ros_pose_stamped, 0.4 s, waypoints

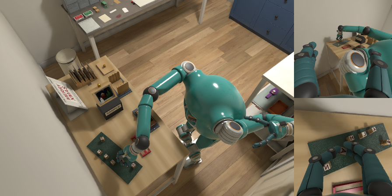R 648 147 80, 58 -5 -82, 24 -94 23, 9, tips 0 -14 145, 12 9 145, -12 14 147. L -1 303 311, 94 -32 -9, -32 -95 -2, 126, tips 0 75 145, 12 -74 147, -12 -74 147. Base. Camera 586 529 1245, -16 -53 -84, -94 33 -3
right_pose: {position: {x: 0.6484, y: 0.1474, z: 0.0796}, orientation: {x: 0.941, y: 0.150, z: 0.294, w: 0.073}}
right_gripper: {position: 0.0089}
right_thumb: {thumb_x: 0.0000, thumb_y: -0.0142, thumb_z: 0.1447}
right_index: {index_x: 0.0115, index_y: 0.0094, index_z: 0.1445}
right_middle: {middle_x: -0.0115, middle_y: 0.0142, middle_z: 0.1465}
left_pose: {position: {x: -0.0006, y: 0.3028, z: 0.3106}, orientation: {x: 0.727, y: -0.124, z: 0.668, w: 0.103}}
left_gripper: {position: 0.1261}
left_thumb: {thumb_x: 0.0000, thumb_y: 0.0751, thumb_z: 0.1455}
left_index: {index_x: 0.0115, index_y: -0.0741, index_z: 0.1465}
left_middle: {middle_x: -0.0115, middle_y: -0.0741, middle_z: 0.1465}
base: {forward: 0.0000, left: 0.0000, turn_left: 0.000}

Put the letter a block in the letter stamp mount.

right_pose: {position: {x: 0.5993, y: 0.1019, z: 0.0891}, orientation: {x: 0.901, y: 0.327, z: 0.282, w: 0.044}}
right_gripper: {position: 0.0000}
right_thumb: {thumb_x: 0.0000, thumb_y: -0.0086, thumb_z: 0.1427}
right_index: {index_x: 0.0115, index_y: 0.0087, index_z: 0.1444}
right_middle: {middle_x: -0.0115, middle_y: 0.0055, middle_z: 0.1435}
left_pose: {position: {x: -0.0003, y: 0.3022, z: 0.3108}, orientation: {x: 0.727, y: -0.124, z: 0.667, w: 0.103}}
base: {forward: 0.0001, left: -0.0002, turn_left: 0.000}
